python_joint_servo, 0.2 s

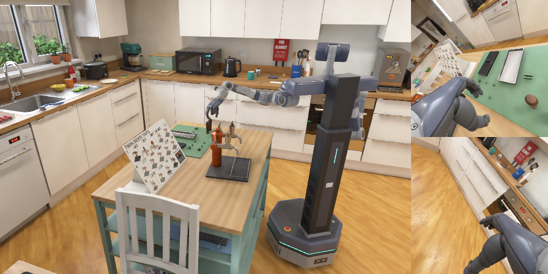R joints 95 24 -43 122 46 -105 -24, 330 -405 112, 0 0 -100, 100 0 0, 96, tips 15 -12 123, 21 106 124, 4 106 125, -13 107 122, -28 104 102. L joints 10 75 66 82 -86 -77 23, 345 634 185, 0 0 -100, 35 -94 0, 47, tips 15 -15 125, 23 -78 125, 7 -78 126, -10 -41 66, -22 -39 59. Torso joints 545. Base. Camera -1458 1060 877, 89 -18 -42, -21 -98 0
right.servo_j([1.661, 0.420, -0.759, 2.137, 0.801, -1.835, -0.417])
right.gripper.move(0.096)
right.move_thumb(0.015, -0.012, 0.123)
right.move_index(0.021, 0.106, 0.124)
right.move_middle(0.004, 0.106, 0.125)
right.move_ring(-0.013, 0.107, 0.122)
right.move_little(-0.028, 0.104, 0.102)
left.servo_j([0.180, 1.316, 1.155, 1.433, -1.498, -1.340, 0.409])
left.gripper.move(0.047)
left.move_thumb(0.015, -0.015, 0.125)
left.move_index(0.023, -0.078, 0.125)
left.move_middle(0.007, -0.078, 0.126)
left.move_ring(-0.010, -0.041, 0.066)
left.move_little(-0.022, -0.039, 0.059)
torso.move(0.545)
base.move(0.000, 0.000, 0.000)

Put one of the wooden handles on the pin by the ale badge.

right.servo_j([1.661, 0.418, -0.759, 2.138, 0.800, -1.835, -0.418])
left.servo_j([0.186, 1.307, 1.154, 1.276, -1.505, -1.310, 0.539])
left.move_thumb(0.015, -0.016, 0.125)
